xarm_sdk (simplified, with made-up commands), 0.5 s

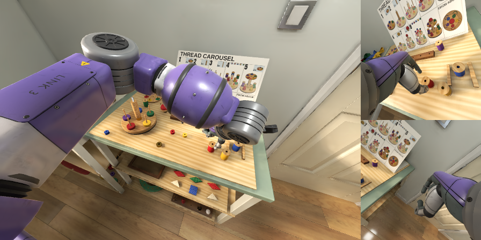R 534 -345 231, 0 0 -100, 99 17 0, 12, tips 17 28 106, 18 66 108, 6 43 74, -10 40 66. L 492 4 73, 0 0 -100, -87 -50 0, 26, tips 15 -18 125, 15 -75 125, 7 -44 74, -10 -40 66. Base. Head 20 43. Camera 190 28 437, 69 24 -68, 33 -94 0
right.set_servo_cartesian([533.8, -344.9, 231.4, -179.8, 0.0, 99.8])
right.set_gripper_position(109)
right.move_thumb(17.0, 27.5, 106.3)
right.move_index(17.7, 66.3, 107.8)
right.move_middle(5.9, 43.3, 74.1)
right.move_ring(-9.7, 39.9, 65.8)
left.set_servo_cartesian([492.2, 4.2, 72.8, 179.9, 0.4, -59.9])
left.set_gripper_position(231)
left.move_thumb(15.0, -18.5, 124.7)
left.move_index(14.9, -75.3, 125.4)
left.move_middle(6.6, -43.8, 73.7)
left.move_ring(-9.9, -40.2, 65.8)
base.move(0.0, 0.0, 0.0)
head.move(19.6, 43.2)

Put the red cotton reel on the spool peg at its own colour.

right.set_gripper_position(110)
right.move_thumb(16.9, 27.3, 106.3)
right.move_index(16.9, 66.4, 107.7)
right.move_middle(5.9, 43.4, 74.3)
right.move_ring(-9.8, 39.9, 65.9)
left.set_servo_cartesian([491.1, 4.7, 48.5, 179.8, -0.2, -59.9])
left.set_gripper_position(234)
left.move_thumb(14.9, -18.6, 124.7)
left.move_index(14.8, -75.0, 125.3)
left.move_middle(6.6, -43.8, 73.2)
left.move_ring(-9.9, -40.2, 65.3)
base.move(0.0, 0.1, 0.0)
